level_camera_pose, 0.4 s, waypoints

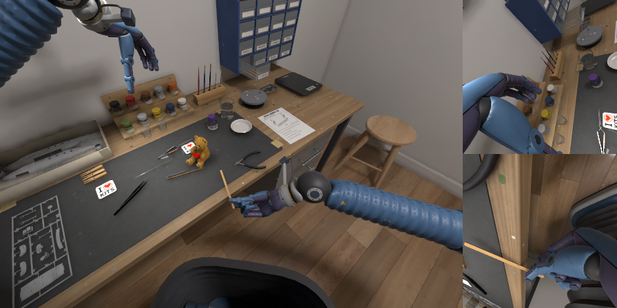R -5 527 281, -100 -5 -4, -5 100 -1, 0, tips 17 39 143, 15 52 143, 6 35 81, -9 31 70. L -250 235 508, 0 100 0, -14 0 -99, 116, tips 15 27 139, 23 -111 142, 6 -111 142, -10 -112 137. Camera 527, -1 74 67, 100 2 0
R499632320400495496495600499000t500500500i500500500m500500500r500500500 L438559377500600500486500401116t500500500i500500500m500500500r500500500

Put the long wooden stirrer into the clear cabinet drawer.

R499630321400495496495600500000t500514498i502486494m500500495r500501493
